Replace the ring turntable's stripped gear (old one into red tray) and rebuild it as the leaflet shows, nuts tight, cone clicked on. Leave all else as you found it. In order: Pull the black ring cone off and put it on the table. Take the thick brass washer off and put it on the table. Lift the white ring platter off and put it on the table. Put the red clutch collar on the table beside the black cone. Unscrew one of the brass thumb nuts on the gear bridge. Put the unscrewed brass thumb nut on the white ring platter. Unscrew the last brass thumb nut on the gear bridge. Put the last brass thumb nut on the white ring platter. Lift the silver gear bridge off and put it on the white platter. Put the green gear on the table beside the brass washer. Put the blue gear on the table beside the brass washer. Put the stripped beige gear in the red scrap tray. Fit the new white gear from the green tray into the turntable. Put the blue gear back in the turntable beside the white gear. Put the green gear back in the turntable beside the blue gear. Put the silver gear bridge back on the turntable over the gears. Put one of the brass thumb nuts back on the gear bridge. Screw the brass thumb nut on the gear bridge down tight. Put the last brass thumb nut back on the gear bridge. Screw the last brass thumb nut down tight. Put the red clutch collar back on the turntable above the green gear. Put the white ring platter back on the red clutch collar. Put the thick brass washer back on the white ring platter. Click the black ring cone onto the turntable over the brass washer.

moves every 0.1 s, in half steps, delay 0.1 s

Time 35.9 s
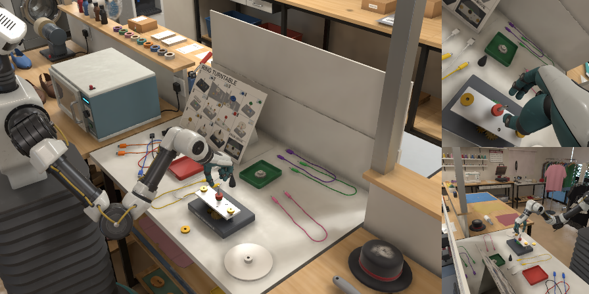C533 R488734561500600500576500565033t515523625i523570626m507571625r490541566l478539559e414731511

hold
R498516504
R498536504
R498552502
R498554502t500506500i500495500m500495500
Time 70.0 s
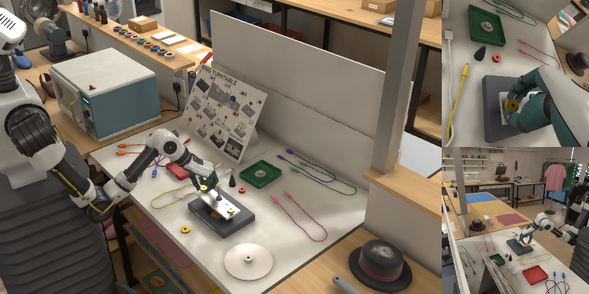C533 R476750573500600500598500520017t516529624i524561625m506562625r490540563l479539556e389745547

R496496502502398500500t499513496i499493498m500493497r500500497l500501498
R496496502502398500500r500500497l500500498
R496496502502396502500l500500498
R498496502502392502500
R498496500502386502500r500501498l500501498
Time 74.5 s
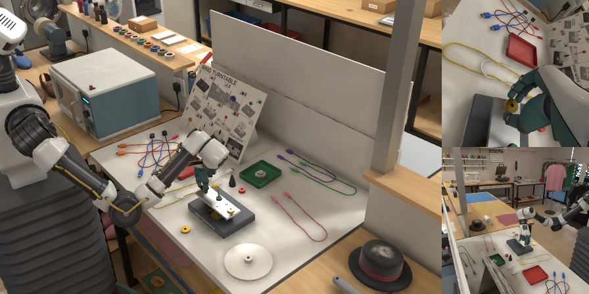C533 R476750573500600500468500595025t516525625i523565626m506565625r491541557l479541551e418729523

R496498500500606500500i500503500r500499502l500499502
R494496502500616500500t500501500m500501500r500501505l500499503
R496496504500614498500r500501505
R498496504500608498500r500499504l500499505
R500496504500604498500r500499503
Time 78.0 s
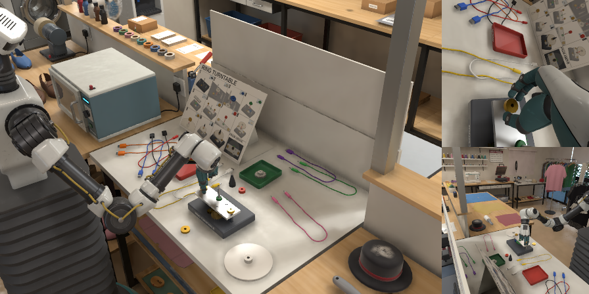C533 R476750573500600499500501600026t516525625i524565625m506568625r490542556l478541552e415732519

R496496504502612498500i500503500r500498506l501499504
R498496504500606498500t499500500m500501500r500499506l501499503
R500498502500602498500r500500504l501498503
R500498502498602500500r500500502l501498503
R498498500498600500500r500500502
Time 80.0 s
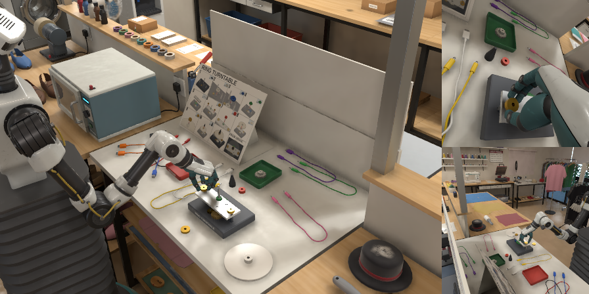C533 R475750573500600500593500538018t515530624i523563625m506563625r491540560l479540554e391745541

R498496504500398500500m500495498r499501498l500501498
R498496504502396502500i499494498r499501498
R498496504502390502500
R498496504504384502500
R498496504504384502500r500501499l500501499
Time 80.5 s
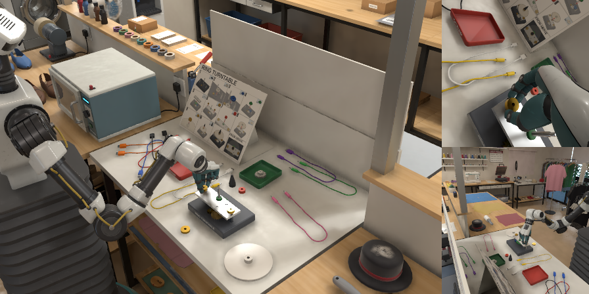C533 R475750572500600498524502597018t515530625i523563625m506563624r490541557l479541552e407737517

R498496504504400500500t500509497i500497499m500497499
R498496506502434500500t500501500i500499500m500499500r500500501l500500501
R496496504502470500500t500498500i500502500m500502500r500499501l500499501
R496496504500500500500t499497500i500504500m500505500
R498498502500536500500t499498499i500505500m500506500
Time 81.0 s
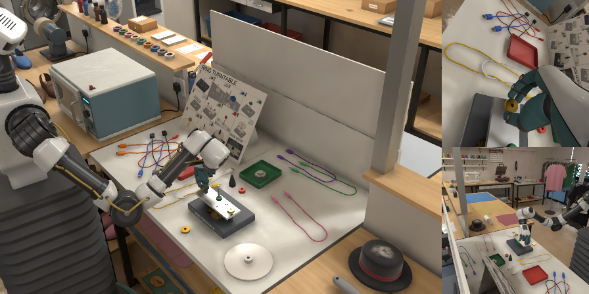C533 R475750573500600500463500593022t515527625i523564625m506564624r490541558l478541552e419729523

R498498500498578500500i500502500m500503500
R496498500498606500500
R496496502500616498500i500499500
R496496504502612498500t500499500i500500501r500500502l501500502
R498496502500606498500i500501500r500501504l500500503
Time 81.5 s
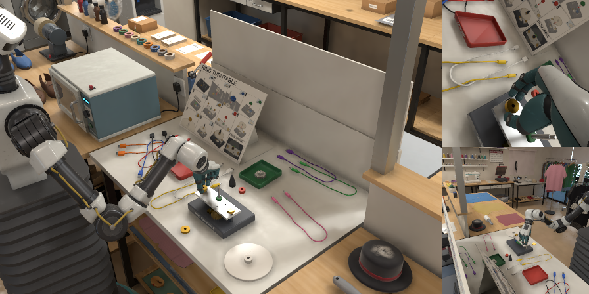C533 R475750573499600500548500588027t514525624i524567625m506568624r490540558l478540552e404739518

R500496502498604498500i500501500m500501501r500500505l500499503
R500498502498602498500i500501500l501498503
R498498502498602500500t501500500l501498503
R498498500498604500500t501505500i500496500m500495500r500500504l501500504
R498496500498610500500r500500503
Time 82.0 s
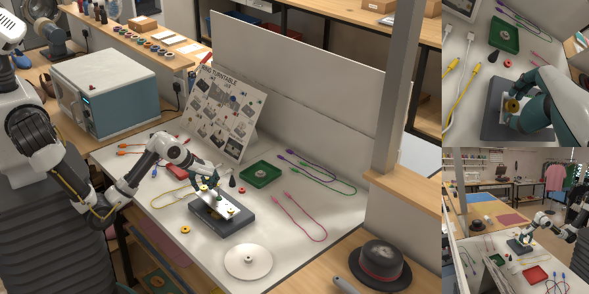C533 R475750573499600501597500525029t515524624i524568625m506569625r490540563l479538557e392745539

R496496500496592500500i500496500m500495500
R498496502496552500500t500504500i500496500m500495500
Rt500504500i500496500m500499499
Rt500499500i500496500
Rt500502499i500500499m500497499
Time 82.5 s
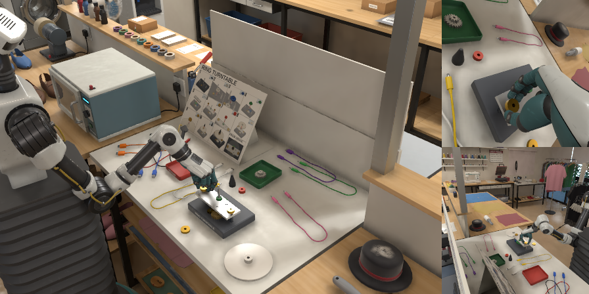C533 R476750573500600500596500474020t515529625i524562626m507565626r490540566l479539559e387743557

R496498502498496500500t500507498i499498499m499494499r500500499l500500499
R496498502500460500500t501512497i499496499m499492498r500500497l500500497
R496496500500418500500
R496496500500396500500r500500497l501500497
R498496500502396500500t499511497i499495498r500500497l501501498
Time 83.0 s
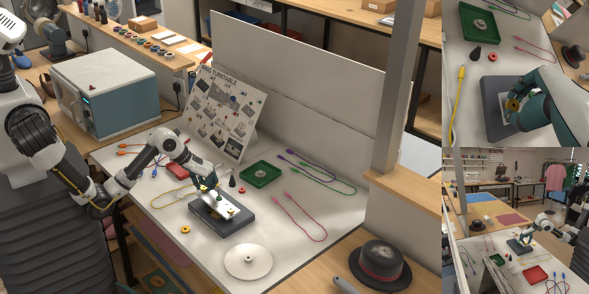C533 R475750573500600499598501520017t517530624i523562625m506563626r490540563l479539556e390745545

R498496502502398500500t498513496i499494498m500493497l501501498
R498496502502400500500t497514496r500500497l500500498
R498496502502400500500l500500498
R498496502502394500500r500501497l500500498
R500496502502388502500
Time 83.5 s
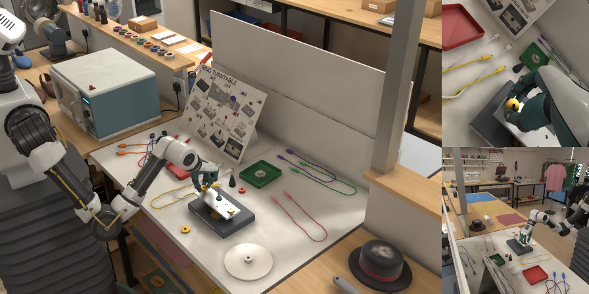C533 R475750573500600499552501585017t516530624i523561625m506563625r490540559l479540553e401741521

R500496502502382502500r500501498l500501498
R500496502502378502500
R500492502502406500500
R500488504502452500500t498514496r499501499l500501499
R500488504
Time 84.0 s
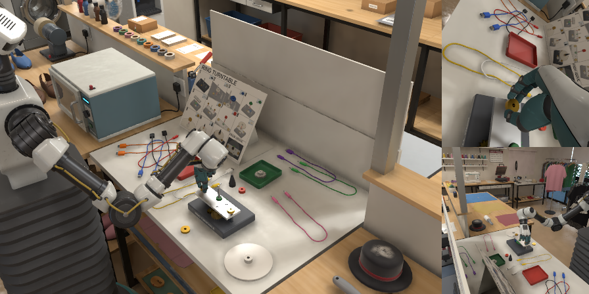C533 R475750573500600499463501593017t516530624i523561625m506563625r490541557l479541551e418729523

hold
hold
hold
R500472500500504500500
R502450494500510500500
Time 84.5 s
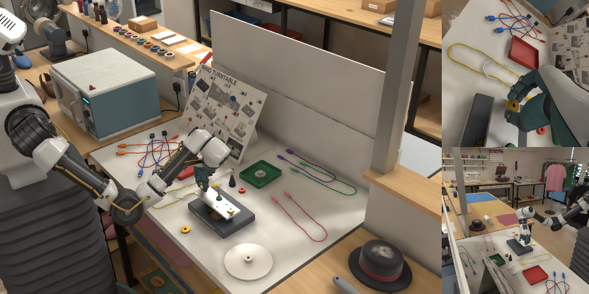C533 R475748573500600500462500592017t514530624i523560625m506564626r490542556l478542551e420728524

R514436469500520500500t499511497i500497499m500493498r500501499
R526436440500532500500t499509497i500498499m500494498
R536448416500540500500t499510497i500497499m500493498
R539468409500546500500t500509497i499497499
R541482405500550500500
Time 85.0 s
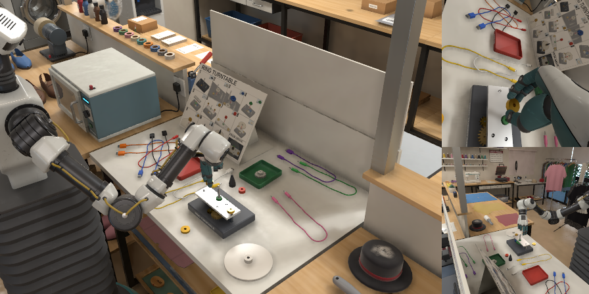C533 R483735557500600500490500600017t513530624i524561625m506565626r490543556l478542551e423718503

R543488405500554500500t500510497m500492497
R543496405500556500500t500509498m500493497
R543508405500558498500
R541522409500556498500t501509498
R540538413500556498500t501510497
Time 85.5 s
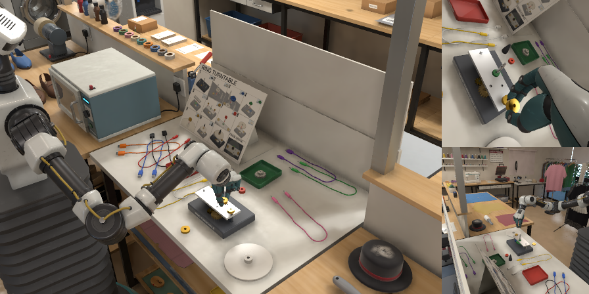C533 R494735534500600500535500594018t513530624i523560625m506564626r490543556l478542551e417706482

R533558426500552500500t501512497i499497499m500492497
R527576438498548500500t501513496i499496499
R517588459498540498500t501514496i499495499
R510594477498534498500
R503582492500522498500m500491497
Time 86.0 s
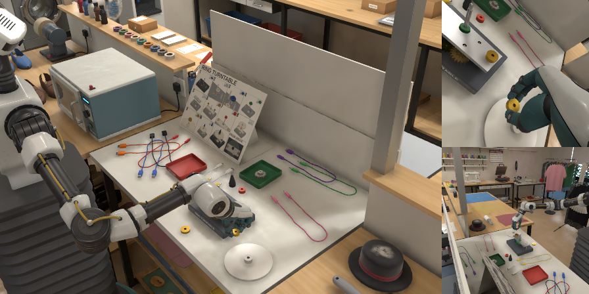C533 R501754518500600500570500571017t514530624i523561625m506564626r490543556l478542551e410703473

R498562500500510500500
R498540502
R498524502t500509498i500497499m500493498
hold
hold
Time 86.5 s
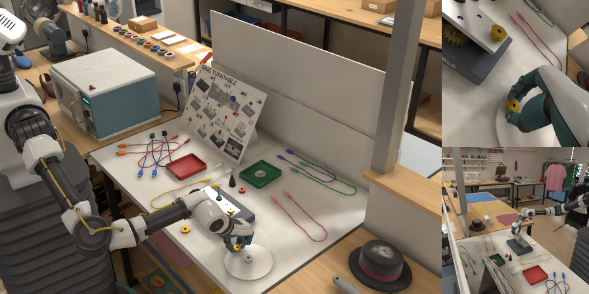C533 R502767517499600500575500566017t514530624i523560625m507564626r490543556l478542551e407714478

hold
Rt500505499i500499500m500497499
Rt500500499i499500500m500499500
Rt500498500i500502500m500502500
R498496502t500496500i500504500m500504500
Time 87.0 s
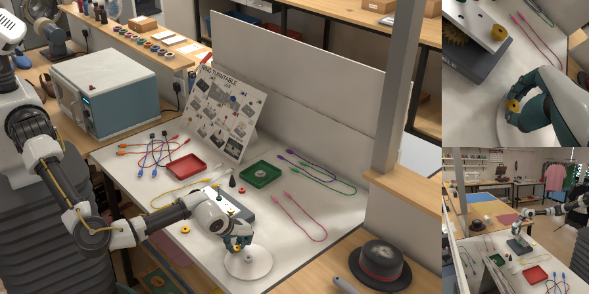C533 R502767517500600500575500566020t514528624i523561625m507565627r490543556l478542551e407714478

Rt500494500i500508500m500507499r500499502l500499501
Rt501495500i500507500m500505499r500498506l501497503
Rt501499500m499502499r500499504l500499504
R498484502500504500500m499499499r500499503l500499503
R498462502500506500500r500499505l500499506
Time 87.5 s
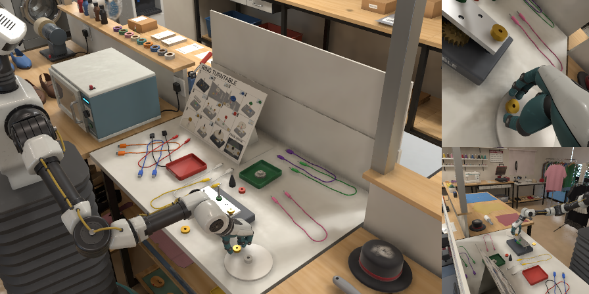C533 R502766517500600500576500565031t515524624i524569625m506571625r490541560l478540554e407714478

R498442504498520500500m500499500
R498430506498542500500r500500504l501500504
R495426512500558500500
R495430520500570500500r500500501
R496436528500576498500
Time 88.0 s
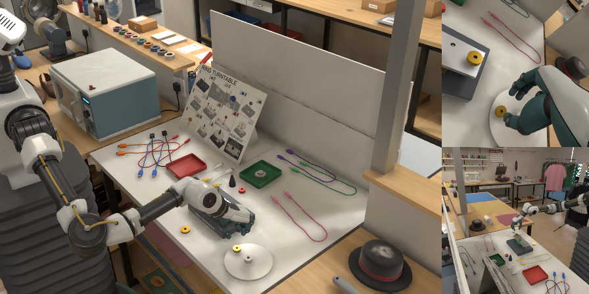C533 R501751518500600500592500538030t515524624i524569625m506570625r490540565l479539559e407708473

R495444538500580498500
R495456544500580500500
R494472554500578502500
R492486562498574502500
R489496571498574502500
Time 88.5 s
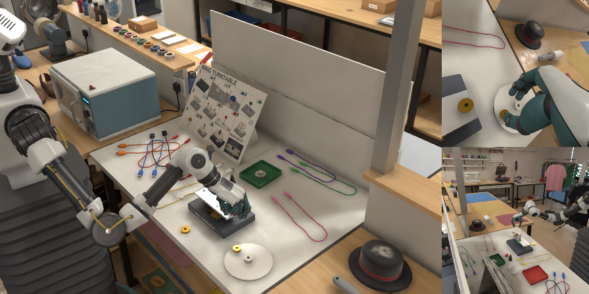C533 R500740530501600501593500463030t515524624i524569625m506570625r490540566l479539560e412731509

R486504579498574502500
R487514569498560502500
R488522553498540502500
R492518527500520500500
R495506510500506500500
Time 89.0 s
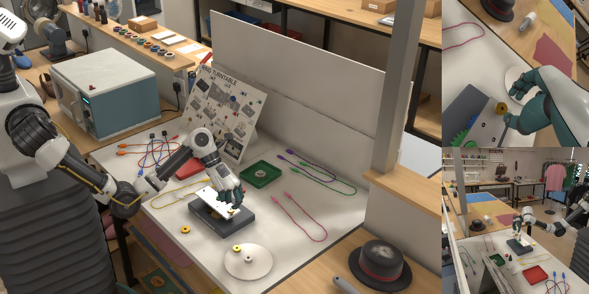C533 R498743544500600500568500427030t515524624i524569625m506570625r490540566l479539560e414733538

R498498502
hold
hold
hold
R498514502
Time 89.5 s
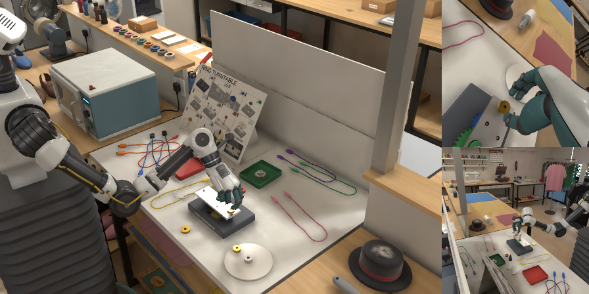C533 R498744544500600500567500426030t515524624i524569625m506570625r490540566l479539560e414733540

R500528502t500504500i500496500m500495500
R498532500
R498522500t500504500i500496500m500495500
R498514502t500504500i500496500m500495500
R498504502t500499500i500496500m500495500
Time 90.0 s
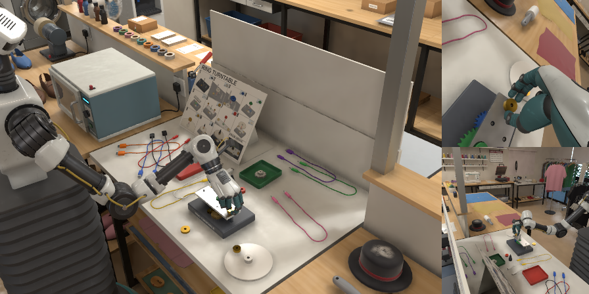C533 R498751544500600500567500426021t515528624i524565625m506564625r490540566l479539560e411735539

Ri500496500m500500499
Rt500502500i500499500m500498499
Rt501509498i500498499m500496498r500500499l500500499
Rt501514496i499496498m500494498r500500497l500500497
Rt501511498m500495499l501500497
R498496502500474500500t501510498i499496499r500500497
R498496500500428500500r500500497l501501498
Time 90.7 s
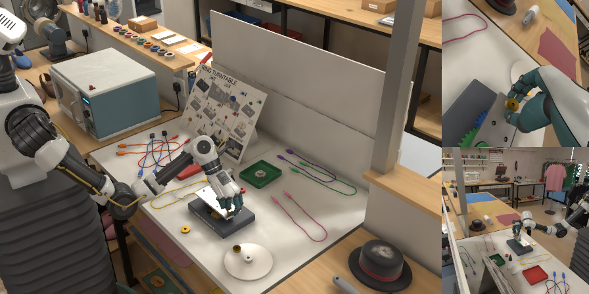C533 R498751544500600500567500426019t515529624i524563625m506563625r490540563l479539557e411735539

R498496500502394500500m500494498l500500498
R498496502502382500500t500511497i500495499r500500497l500500498
R498496502500382500500t500513496i499494498m500494497r500500497l500500498
R498496504500386500500t500514495l500501498
R498496504502390500500t500514496r500501498l500501498
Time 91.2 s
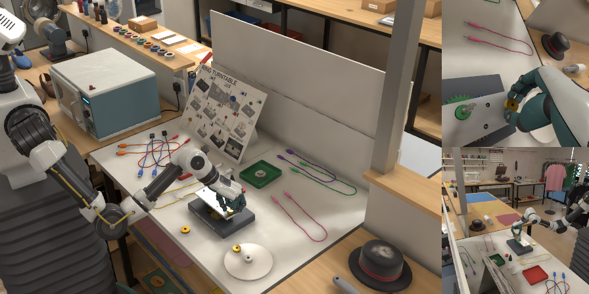C533 R498751544499600499600501502018t516529624i524563625m507562625r490540559l479540554e407736514

R498496504504394500500r500501498l500501498
R498496502504400500500
R498496502502400500500
R498496502502402500500r499502499l500501499
R498496502502402500500
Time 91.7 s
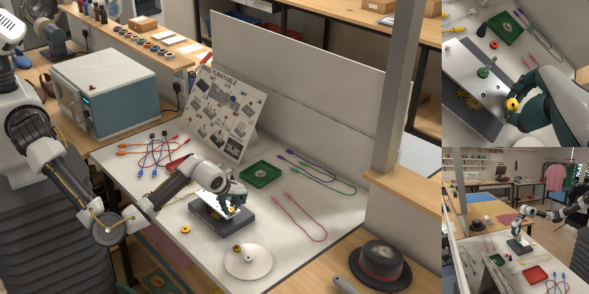C533 R498751544500600499550501586018t515529624i523563625m507562625r490541557l478541551e417721496

R500496502502400500500
R500496502500398500500t500512497m499495499
R498496504500418500500t500506499i500498500m500498500
R496496504500450500500t499499500i499500500m500501500
R496496502500482500500t499498500i500503500m501503500
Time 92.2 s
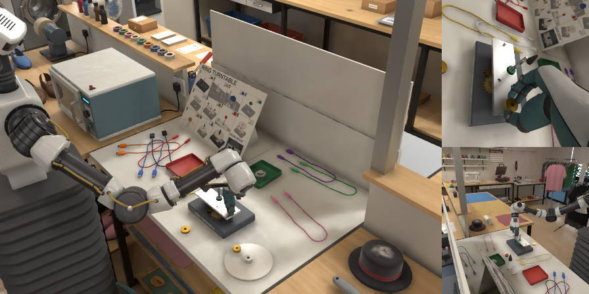C533 R498751544500600500477500597019t517529624i523563625m506562625r490542556l478542551e429714512

R496496500500508500500t499497500i500504500m500505500
R498496500498544500500
R498498500498580500500
R496498500498598500500m500502500r500499501l500499501
R494496502500602500500r500499502
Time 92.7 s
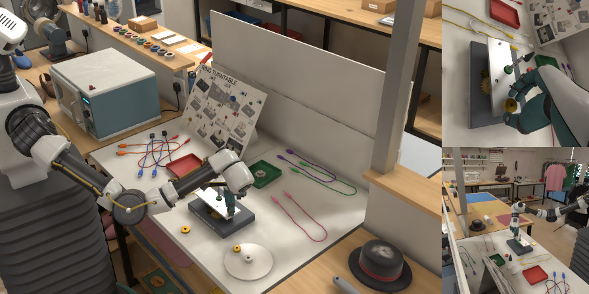C533 R499751544500600499498501600027t516525625i523567625m506566625r490542556l478542551e425717506

R496496504500602498500i500501500r500499504l500500503
R498496504500602498500t499500500m500501500l501499504
R498496504500600498500r500499506l501499503
R498498504500602498500l501498505
R500498502500606498500i500501500r500499505
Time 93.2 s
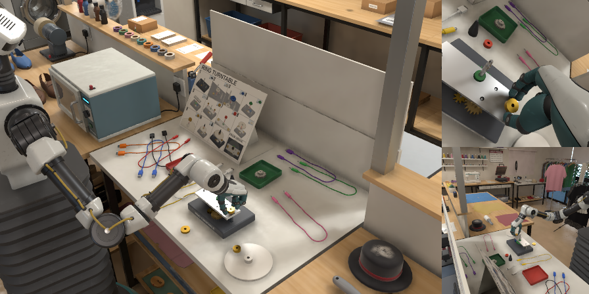C533 R498751544499600500578501563028t515525625i523568625m506568625r490541561l478540555e411726496

R500498500500612500500r500500502
R498498500498614500500r500500502l500500502
R498498502496618500500
R498498502496618502500
R498498502498620502500t500506500i500496500m500496500
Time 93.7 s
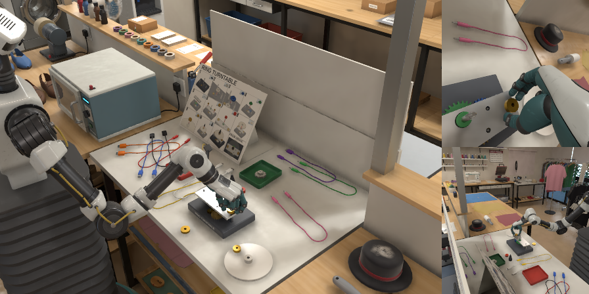C533 R498751544500600501595500469029t515525625i523569625m506568625r490540566l478539560e407738524

R498498502498622502500
R496496502496604502500t500506500i500496500m500496500
R496494502496560502500t500500499i500495500m500496500
R496496502498520502500m499500500
Ri500498500
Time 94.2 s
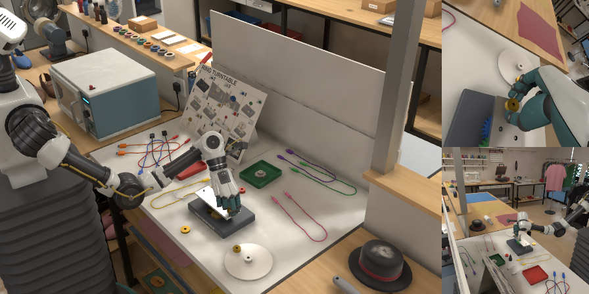C533 R499751544500600500535500406021t514528625i523564626m506565626r490540566l478539560e417730546

R496496502500500500500t501508499m500498499r500500499l501500499
R496496502500496500500t501511499i500497499m500496499r500500497l501500497
R496496502500460500500t501508499i500497499
R498496500500414500500t501508498i499496498r500500497l501500497
R498496500500388500500t501508497i499495498m500495498r500500497l501500497
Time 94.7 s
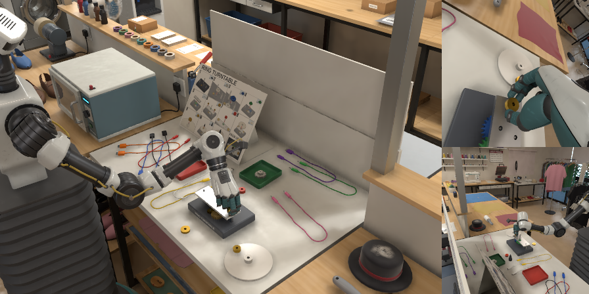C533 R498751545500600500544500410018t515531624i524563626m506565625r490540564l479539557e415731544

R498496500500382500500t501510497m500495498
R498496500500380500500t500512497i499495499m500495498r500500497l500500498
R498496502502382500500t500514496i499494498m500494498r500501497l500500498
R498496502502384500500l500500498
R498496502502388500500t499514496r500501497l500501498
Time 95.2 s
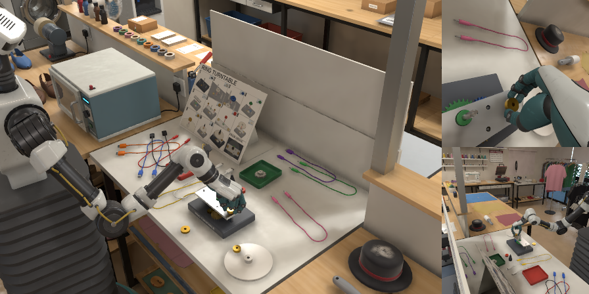C533 R498751544499600499600501492017t516531624i524563625m505563625r490540560l479539554e407737518

R498494502502392500500m501495498
R500494502502398500500r500501498
R500496502504400502500
R500496502504400502500i499495499m500494498r500501499l500501499
R500494502502398500500
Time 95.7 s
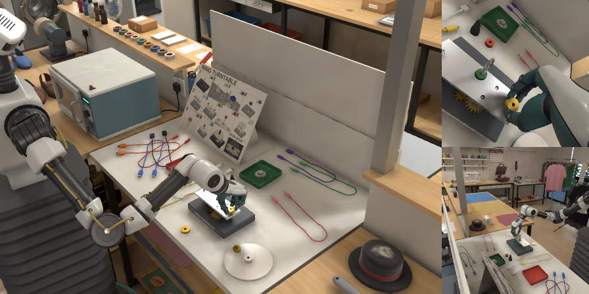C533 R498751544500600499557501582017t515531624i524562625m506564625r490541557l479540552e416721496

R500494502502396500500
R500496502502396500500r499501499l500501500
R500496504502410500500t500508498i499497499m500497499r500501500
R498494504500440502500t499501500i500499500m500499500r500499500l500499500
R498494504500472502500t499498500i500502500m500502500r500499500l500499500
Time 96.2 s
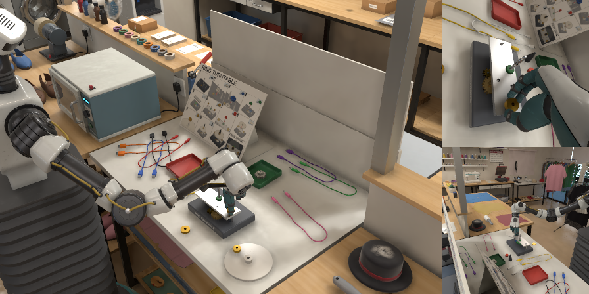C533 R498751544500600501476500597018t516530624i524563625m506563625r490543556l478542551e430713513

R498496504500500500500t498496500i500504500m500505500
R496498500498532500500i500504500m500505500
R496496498498570500500m500503500
R496496500498594500500
R494496502500602500500t500499500i500501500r500500502l501500503
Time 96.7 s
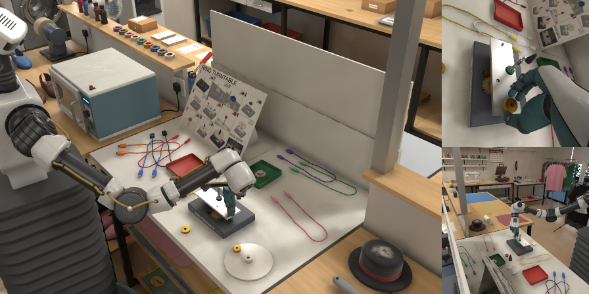C533 R499751544500600500493500600027t515526625i524567625m506568625r490541556l478541551e426716507

R496496502500602500500r500499506l501499503
R498496502500602498500i500501500m500501500
R498498504500602498500r500500503l501499505
R498498504500604498500r500500502
R500498502500606498500r500500502
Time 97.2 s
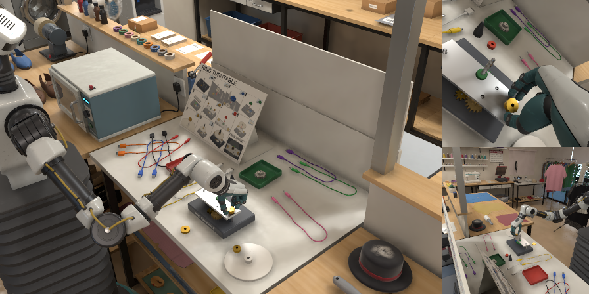C533 R498751544500600500580500560028t515525625i524568625m506569625r490541562l479539556e410728498

R500498500498608500500r500500502l500500502
R500498500498614500500r500500502l500500502
R498498502498616500500r500500502
R498498502498620502500r500500502
R498498502498622502500t500506500i500495500m500496500
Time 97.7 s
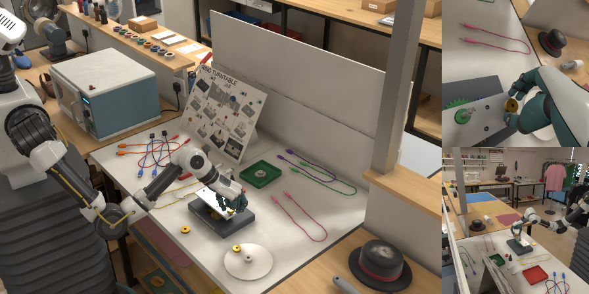C533 R498751544500600501597500476029t515525625i524568625m506569625r490540565l479539559e407738522

R498498502496624502500
R496498502496614502500t500506500i500495500m500496500
R496496502496574502500t501500499i500495500m500496500
R496496500498530502500i500495500m500496500
Ri500494500m501500500
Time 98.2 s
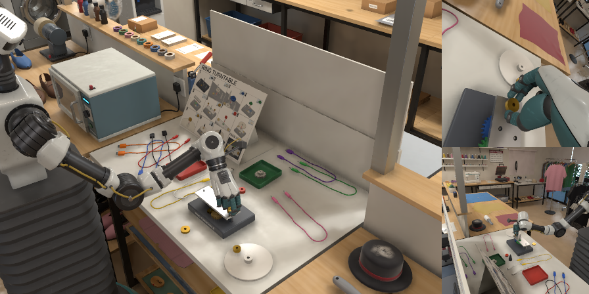C533 R499751544501600500536500407020t514529625i524563625m506565625r490540566l479539560e416730545

Rt501507499i499498499m500498499
Rt501513497i499497498m500496498r500500497l500500497
R496496504500474500500t501514497i498497498l501500497
R498496502500428500500i498494498m500495498r500500497
R496496500500392500500t500509498i499494498r500500497l501501498
